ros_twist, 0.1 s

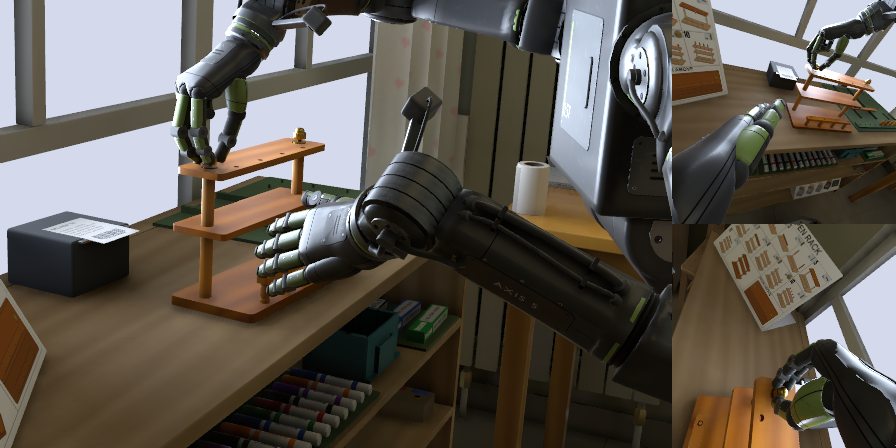R 525 -64 200, 0 -1 -100, 77 64 -1, 9, tips 14 36 123, 24 58 125, 6 63 125, -10 43 56, -22 42 51. L 336 202 158, -34 -75 -57, -93 37 7, 30, tips 56 -104 74, 27 -144 97, 4 -154 102, -18 -145 98, -40 -123 85. Base. Camera 372 1247 469, 0 -97 -26, -100 -1 6

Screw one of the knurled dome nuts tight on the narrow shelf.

right_twist: {linear: {x: 0.001, y: 0.007, z: -0.001}, angular: {x: 0.02, y: -0.04, z: -1.61}}
right_gripper: {position: 0.000}
right_thumb: {thumb_x: 0.000, thumb_y: 0.000, thumb_z: 0.000}
right_index: {index_x: 0.000, index_y: 0.000, index_z: 0.000}
right_middle: {middle_x: 0.000, middle_y: 0.000, middle_z: 0.000}
right_ring: {ring_x: 0.000, ring_y: 0.000, ring_z: 0.000}
right_little: {little_x: 0.000, little_y: 0.000, little_z: 0.000}
left_twist: {linear: {x: 0.000, y: 0.000, z: 0.000}, angular: {x: 0.00, y: 0.00, z: 0.00}}
left_gripper: {position: 0.030}
left_thumb: {thumb_x: 0.000, thumb_y: 0.000, thumb_z: 0.000}
left_index: {index_x: 0.000, index_y: 0.000, index_z: 0.000}
left_middle: {middle_x: 0.000, middle_y: 0.000, middle_z: 0.000}
left_ring: {ring_x: 0.000, ring_y: 0.000, ring_z: 0.000}
left_little: {little_x: 0.000, little_y: 0.000, little_z: 0.000}
cmd_vel: {linear: {x: 0.000, y: 0.000}, angular: {z: 0.00}}
